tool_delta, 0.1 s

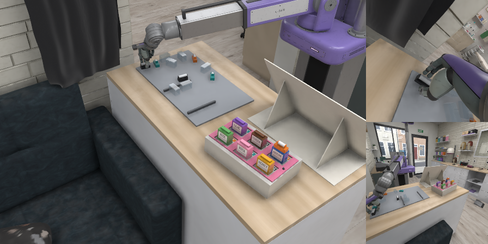R -168 955 1518, 0 100 -1, -40 1 92, 31, tips 15 24 122, 23 70 123, 6 71 123, -8 32 78, -18 32 70. Base. Camera 1869, 1 65 76, 100 -1 0

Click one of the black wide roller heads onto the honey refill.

R499500509t500499500r500500500l500500500 B500500500
